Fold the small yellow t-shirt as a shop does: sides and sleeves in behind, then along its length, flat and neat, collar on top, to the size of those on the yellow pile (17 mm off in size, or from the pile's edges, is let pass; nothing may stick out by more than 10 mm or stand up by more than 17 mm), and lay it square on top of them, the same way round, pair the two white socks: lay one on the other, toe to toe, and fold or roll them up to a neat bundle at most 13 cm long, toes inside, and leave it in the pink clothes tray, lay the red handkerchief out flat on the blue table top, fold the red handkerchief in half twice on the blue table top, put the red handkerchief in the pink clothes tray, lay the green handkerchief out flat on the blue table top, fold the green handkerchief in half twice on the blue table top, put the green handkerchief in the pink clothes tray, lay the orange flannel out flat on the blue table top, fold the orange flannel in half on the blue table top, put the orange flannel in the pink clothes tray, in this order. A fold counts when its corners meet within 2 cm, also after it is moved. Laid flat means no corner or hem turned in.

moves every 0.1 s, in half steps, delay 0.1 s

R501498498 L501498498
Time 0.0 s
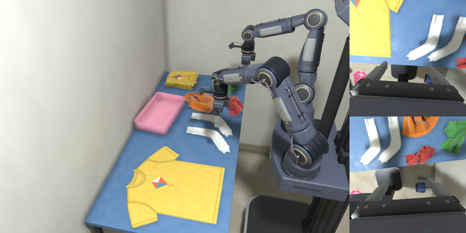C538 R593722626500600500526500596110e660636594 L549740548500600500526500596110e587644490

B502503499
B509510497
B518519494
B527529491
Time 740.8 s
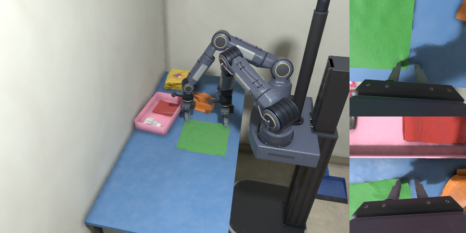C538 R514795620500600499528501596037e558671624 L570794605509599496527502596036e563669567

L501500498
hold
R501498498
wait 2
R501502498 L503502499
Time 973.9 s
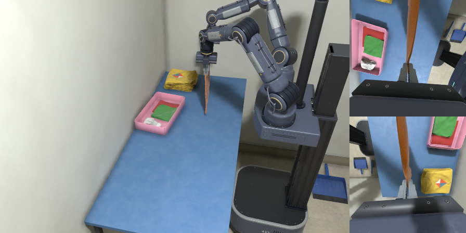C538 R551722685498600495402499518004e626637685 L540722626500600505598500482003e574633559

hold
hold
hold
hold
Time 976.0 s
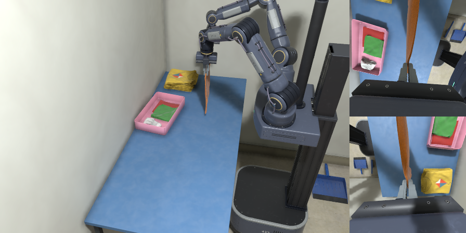C538 R550722685498600495402499518004e626637685 L540722626500600505598500482003e574633559

R491498484 L489498484
R483498475 L479498474500502500500
R479496470500504500500 L471498467
R474498464 L468498464500502500500
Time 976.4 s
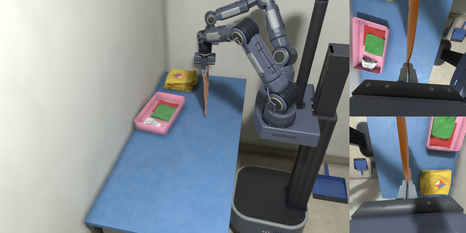C538 R547722681499600495402500519004e623638684 L535722622501600505598500481003e572633556

R471498461500504500500 L465500461500502500500
R470498463502504501500 L465500459500504500500
R471498461502504501500 L465498459
R471498461500504500500 L463496460500502500500
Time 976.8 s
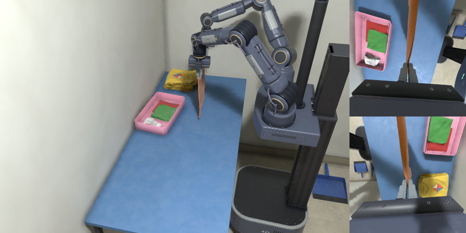C538 R540722673498600495402499522004e616640683 L528722614501600505598500479003e570634552

R469498460 L463498460500502500500
R469498460500504500500 L465500461
R471498461 L465500461499504502500
R471500461500504500500 L463500460
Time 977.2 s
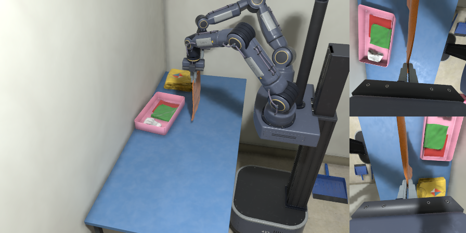C538 R533722665499600495403500524004e609642680 L519722606501600505597500477003e567635548

R469500460500504500500 L463500460500502500500
R469500462 L463502460498502499500
R469502460500504500500 L463502460
R469502462e463520485 L464502463500504500500
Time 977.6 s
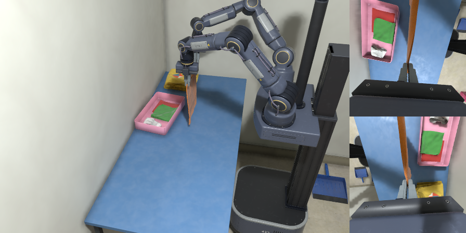C538 R526722657499600495403500526004e602644677 L511722598501600504597500475003e564637545

R469502462e465520486 L464502463
R470506464502502501500e465520484 L466506463
R470510464 L467508466499502502500
R473514468499504502500 L469514466
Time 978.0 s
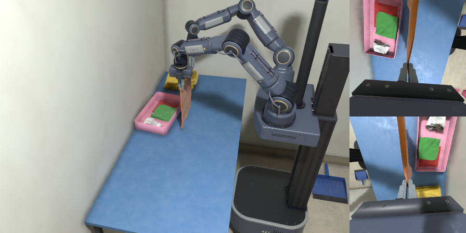C538 R519724649499600496404500527004e594649673 L503724591501600505596500473003e561639542

R474516470 L472518471
R480516478 L480516478
R486512485 L486512485
L492504491
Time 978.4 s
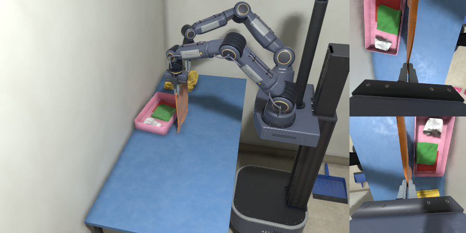C538 R514727644498600495404500528004e589652670 L498727586501600505596500473003e558642541

R501500498 L499500496500502500500
hold
hold
hold
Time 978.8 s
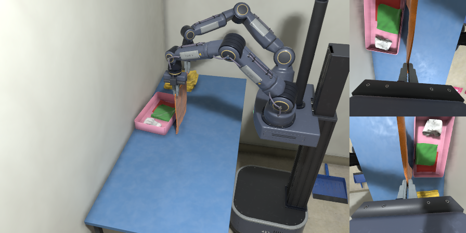C538 R514727644498600495404499528004e589652670 L498728585501600505596500472003e558642540

hold
hold
hold
hold
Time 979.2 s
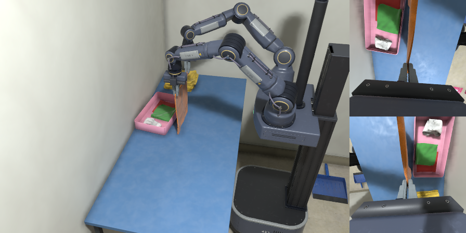C538 R514727644498600495404499528004e589652670 L498728585501600505596500472003e558642540

hold
hold
hold
hold
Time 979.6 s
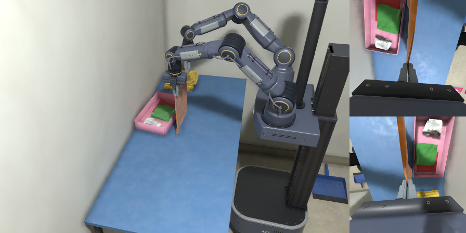C538 R514727644498600495404499528004e589652670 L498728585501600505596500472003e558642540

R507506498 L507506498499500502500
R511514498501500503500 L511516498
R518524496 L516524495501500504500
R523530493503502505500 L523528493503500505500
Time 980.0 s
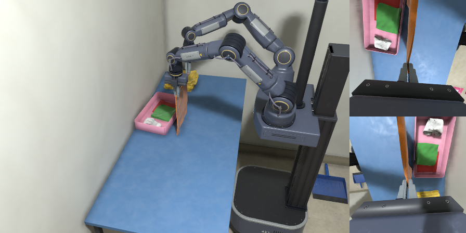C538 R516731643497600495404498528004e590651671 L499731585499600505596502472003e558641540

R532530492502502507500 L533528490502500507500
R539526490502500507500 L540528488502500507500
R542524489502500507500 L542524489502500507500
R542524489502500507500 L542524487502500507500
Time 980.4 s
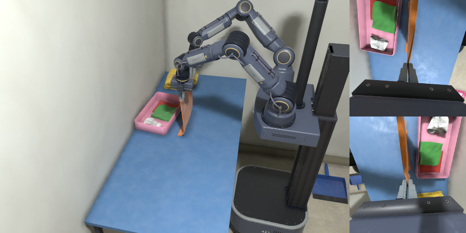C538 R524738641491600497404492528004e594648673 L508738583494600507596508473003e562638537

R542526489502500507500 L542526487502500507500
R542526489502502507500 L542526487502500507500
R542528489502502507500 L540526488502500507500
R542528487502500507500 L540528488500500506500
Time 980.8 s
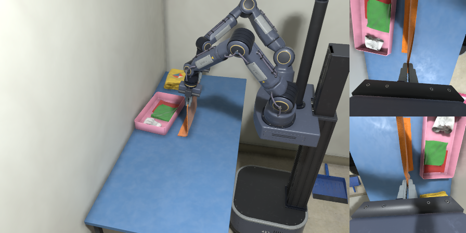C538 R532743639487599498405488528004e598644673 L515743580489599508595512473003e566634535

R540528488503500505500 L540528488501500504500
R539530490503500505500 L539530490503500505500
R537532489503500505500 L540532488503500505500
R537532489501500504500 L538532487500500506500
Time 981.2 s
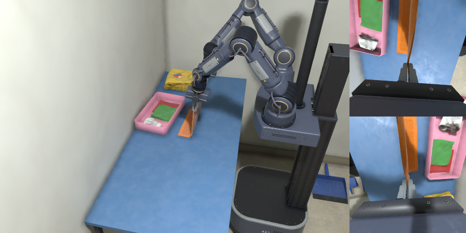C538 R540750636483599500405484528004e600642671 L523750578486599509595516473003e568633536

R537532489501500504500 L535532489500500506500
R537532489502500507500 L537534491501500504500
R537534491502500507500 L537534489501500504500
R535534491503502505500e488502485 L535534489501500504500
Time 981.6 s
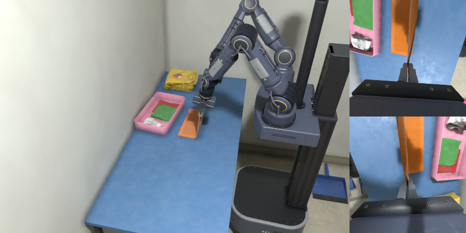C538 R547757634479598500406480527004e599641668 L531757576482598510594520473003e569632541

R535536491503502505500e483504482 L535536491503500505500
R533536490503500505500e480500472 L533536490503500505500
R533536490501500504500 L533536490501500504500
R535536491501500504500 L535538489501500504500
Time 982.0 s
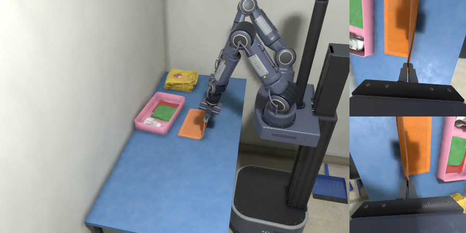C538 R554765632476597502407477528004e595641663 L538765574479597511594523473003e570634552

R534536493503500505500 L535536491501500504500
R534538493503500505500 L533536490501500504500
R532538492503500505500 L530538491500500506500
R530538491503500505500 L533538490500500506500e504544582
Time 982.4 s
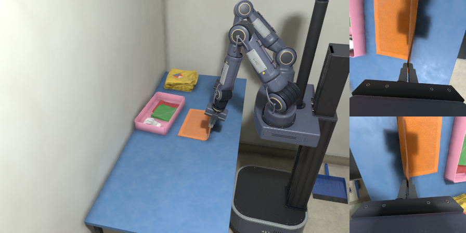C538 R561773630473596503407474527004e589646661 L544773572476596512593526474003e572640571

R530538491502502507500 L533538490502500507500e500550574
R531538489500502506500 L531538489503500505500e500556570
R531538489500500506500 L531540489501500504500
R530536491502500507500 L530538491501500504500
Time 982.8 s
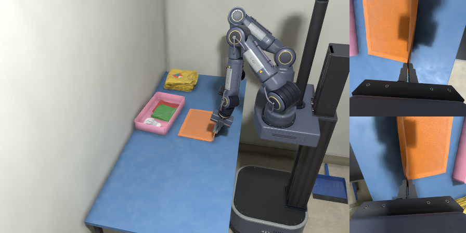C538 R567782628470595504409470527004e582658666 L551782570472595513592530474003e572652586

R532538492503500505500 L533538490502500507500
R530536491503500505500 L533536490
R530534491501500504500 L531534489501500504500
R528530491501500504500 L528530491
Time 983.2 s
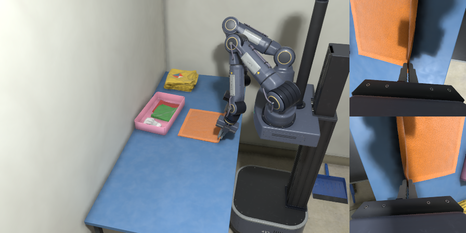C538 R574790627466594504410467527004e576672668 L557790568469594514590534474003e573666597

R523524493 L524524491
R517516493 L517516493
R509508497 L509508497
R504502499 L505502497
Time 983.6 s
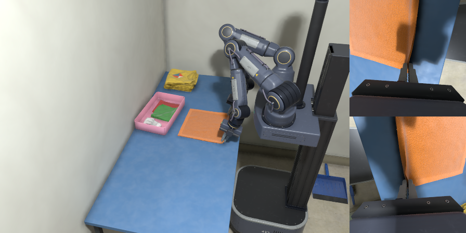C538 R577794625465594505410466527004e573680668 L561794567468594514590534474003e573673601

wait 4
R502500501 L500500500
hold
hold
hold
R504498499502500501510 L503498499502502501506
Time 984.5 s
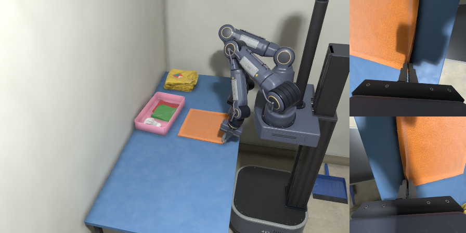C538 R577794626466594505410466527004e573680668 L561794567468594514590534474003e573673601

R507496498502500501517 L504496499502502501518
R511494498500500500500 L508494496
R514494496499500497528 L512494496501502498524
R515490494499500496500 L512492496499502496500
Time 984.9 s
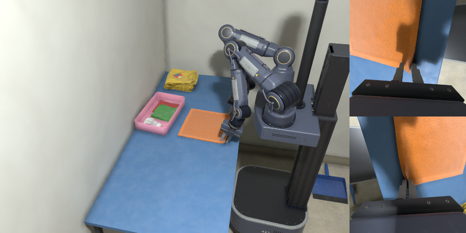C538 R579793625466594505410466527019e573680668 L562793567469594515590534473031e573673601

R513488494498502493517 L509488497498502493505
R509486497497502491500 L507484498497500491500
R507482498498500489500 L505482497498500489500
R505480497498500489500 L504482499496502486500
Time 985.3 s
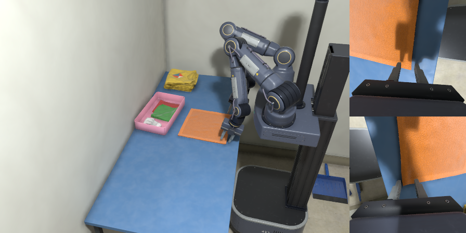C538 R581790625474596503408474528036e575674668 L564790567477596513592526472036e572665596

R505482497496502486503 L503484499494502485503
R504484499495502484500 L502482501494502485500
R503484497495502484500e517448480 L500482500495502484500
R503484497495502484500 L500484500495502484500
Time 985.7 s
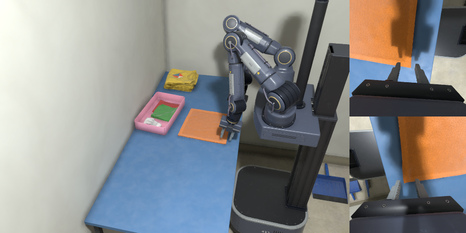C538 R582787625484599500406484530039e578664666 L564786567487599510594516470039e569654585

R503484497496502486500 L499486497496502486500
R501486498497502491500 L498488499497500491500
R500492500496502492500 L498492499498500493500
R502496501 L500496500
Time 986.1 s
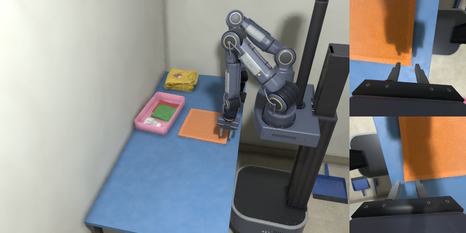C538 R582784624492600497405494532039e581657662 L563784567495600507595507469039e565648574

hold
hold
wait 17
R501504498 L503502499498500499500
R499508497503498499500 L503508499
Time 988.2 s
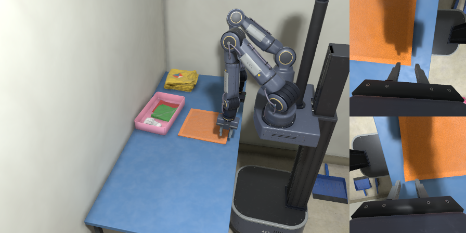C538 R582784624492600497405494532039e581657662 L563784567495600507595507469039e564648573

R499514497 L501516498498500499500
R499520496503500497500 L501520498496500499500
R501524496 L501524498
R501526498501500496500 L503526499496500499500
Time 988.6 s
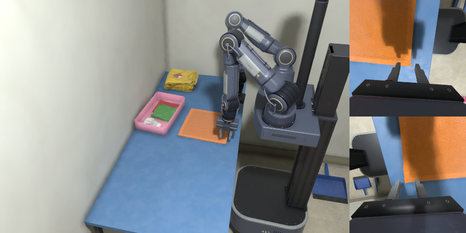C538 R582788624494600499405495531039e578661660 L563788567496600505595505469039e563653577

R501524498 L503524499
R501522498 L502522501
R503516499 L501516498
R502512501 L501512498
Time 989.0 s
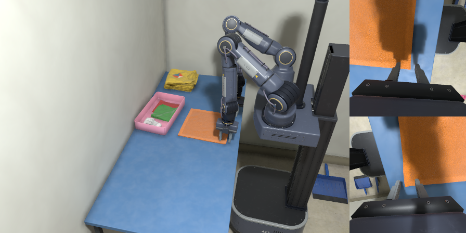C538 R581793624496600499405496531039e575666660 L563793566497600503595504468039e561658581

hold
L502502501
hold
hold
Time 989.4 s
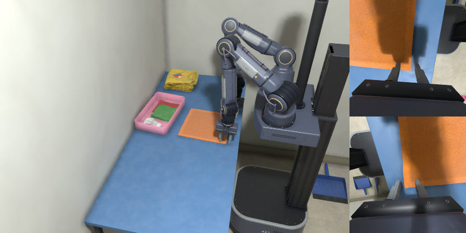C538 R581794624496600499405496531039e575667661 L563794566497600503595504469039e561659581

R503500499
R503502499 L503500499
L503502499
R500502500 L500504500
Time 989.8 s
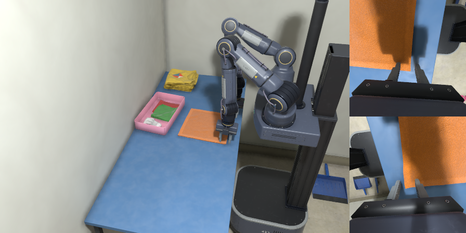C538 R582795624496600499405496531039e575667661 L563795566497600503595504469039e561660582

R500504500 L500504500
R501504498 L503504499
R501504498 L503504499
L503506499
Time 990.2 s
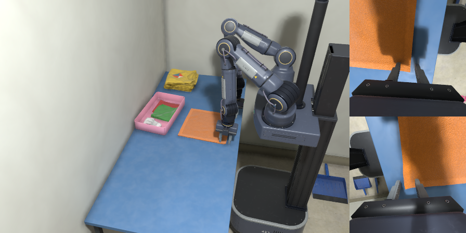C538 R581795624496600499405496531039e574668661 L563795567496600504595505469039e561661582

R502502501
L503504499
R503504499
L503502499
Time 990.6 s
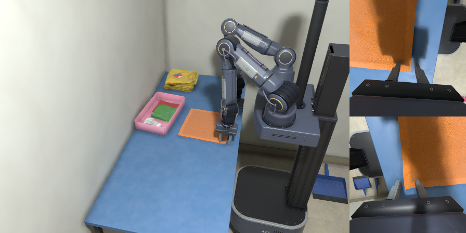C538 R581796624495600499405496531039e574669661 L563795567496600504595505469039e561661583

hold
L503504499
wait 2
R500502500500500500497 L501504498500500500497
R500502500500500500497 L500504500
R500504500500500500495 L500504500500500500495
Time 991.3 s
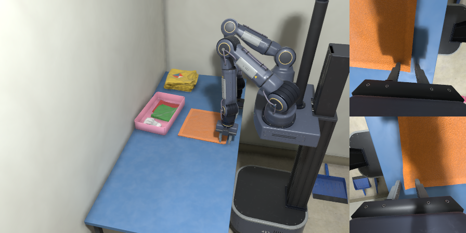C538 R581796624495600500405495531039e574669661 L563795567496600504595505469039e561661583

R497504501 L498504499
R500502500501500498497 L498504499500500500496
R497502501
R499504502500500500497 L498504499500500500497
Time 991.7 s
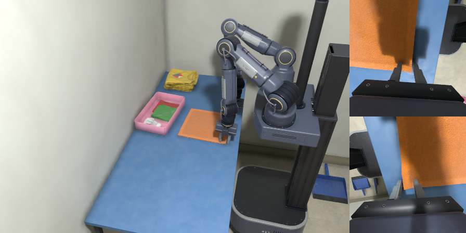C538 R581796624495600500405495531031e574668661 L562795567495600504595506469031e561661583

R497504501
R500502500500500500497 L498504499500500500497
R497502501 L498504499
R499504502500500500497 L498504499500500500497
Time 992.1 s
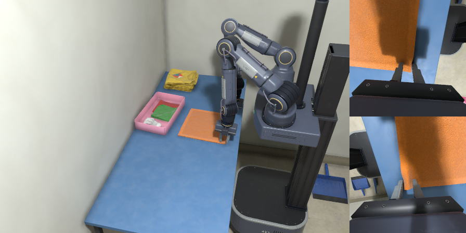C538 R580795624494600500405495531025e574668661 L562795567495600504595506469025e561661583

R497504501
R500502500500500500497 L498504499498500499497
R497502501 L496504501
R499504502500500500497 L498504499500500500497
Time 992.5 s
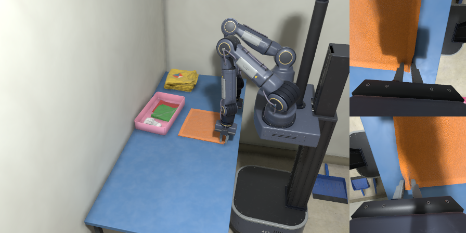C538 R579795624494600500405494531019e574668661 L561795567495600504595506469019e561661582

R497504501 L498504499
R500502500502500501497 L498504499500500500497
R497502501
R499504502500500500497 L498504499500500500497
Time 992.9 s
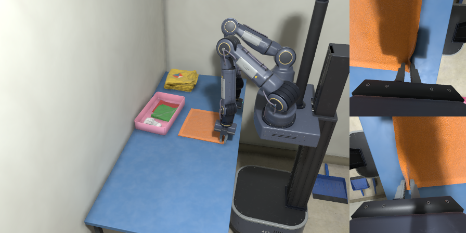C538 R579795625493600500405494531013e574668661 L560795567495600504595506469013e561661582

R497504501 L496504501
R497502501500500500495 L496504501500500500494
R497502501502500501495 L496504501500500500494
R500504500
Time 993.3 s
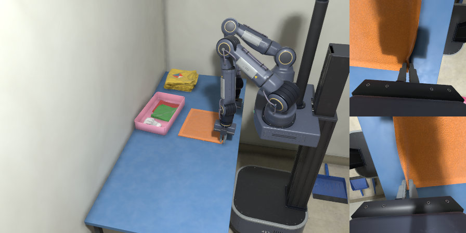C538 R578795625493600500405493530005e574668661 L560795567495600504595506469005e560660581

hold
L499504502
R500502500500500500490 L499504502502500501490
hold
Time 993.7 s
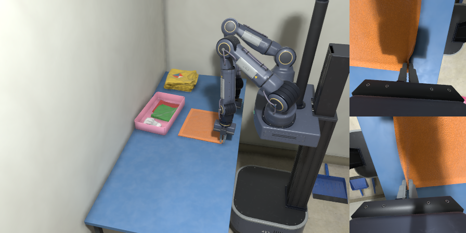C538 R578795625493600501405493530004e574668660 L559795568494600504595507469003e560660581

L503506499500500500500
hold
R500498500 L502500501
R499490502498502499500 L500492500
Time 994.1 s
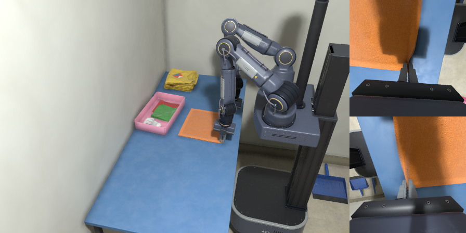C538 R578795625493600501405493530004e574668660 L559795568494600504595507469003e561660581

R497476501 L498480499501500498500
R495462503496500499500 L496466501501498496500
R492456504496500499500 L491458503501498496500
R487456506497502497500 L486456504499500496500
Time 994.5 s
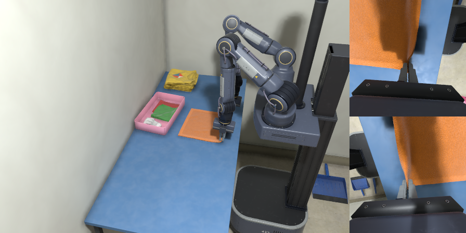C538 R576788626494600498405495531004e579659660 L558789568496600505595505469003e560652572

R481456506497502495500 L481456506498500493500
R472456507498500493500 L472458507499500491500
R467462510497500491500 L467462510499500491500
R466466512497500491500 L465464511496500492500
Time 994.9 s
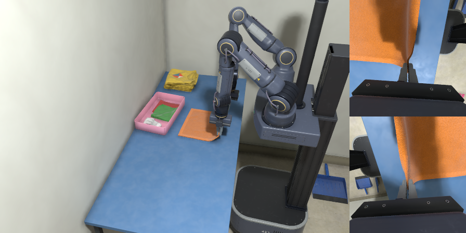C538 R571780627498600497405499532004e585651662 L553781570501600504595500469003e557645550

R466470514496500492500 L462468513496500492500
R464472513496500492500 L459472514496502492500
R459476514497502491500 L459476514499502491500
R459480514497502491500 L458480513499500491500
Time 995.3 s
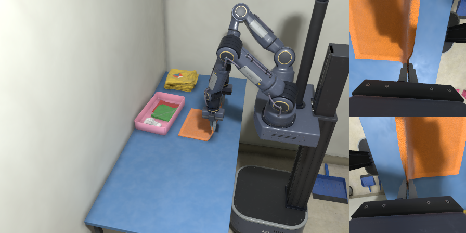C538 R563774630504600494405506532004e589653671 L544774573506600501595494468003e555646539

R458484513496500492500 L455484514498500493500
R457488515498500493500 L455490514496500492500
R456492517498500493500 L454492516496500492500
R454498516498502493500 L453496516498500493500
